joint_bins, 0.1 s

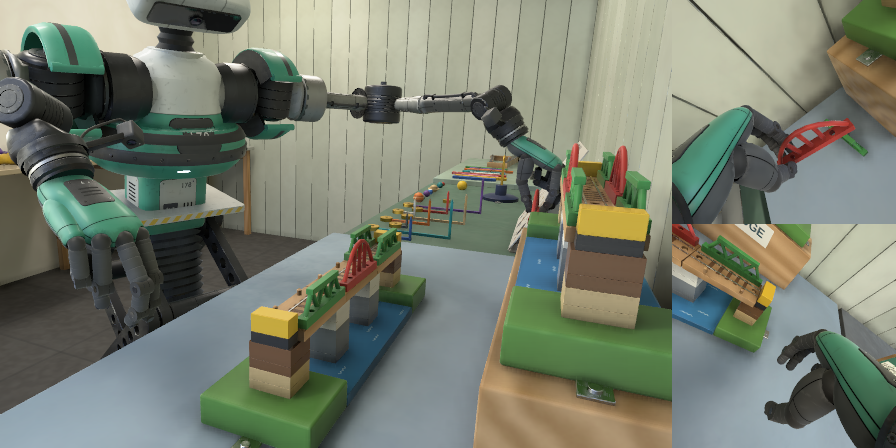R joints 80 87 -77 127 65 -54 36, 472 -287 124, 1 0 -100, 98 20 1, 50, tips 15 14 125, 24 80 125, 6 79 125, -10 40 66, -22 39 60. L joints 86 77 -76 92 64 -61 40, 578 469 152, 1 1 -100, -94 -33 -2, 8, tips 15 -35 124, 23 -57 126, 6 -57 125, -10 -41 57, -22 -41 52. Torso joints 216. Base. Camera 972 -464 331, -69 68 -23, 70 72 2

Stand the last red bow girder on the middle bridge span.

128 128 128 128 128 128 128 132 128 128 128 128 128 128 128 128 128 128 128 128 128 128 128 140 127 118 140 126 120 140 0 128 128 128 128 128 128 128 128 128 128 128 128 128 128 128 128 128 128 128
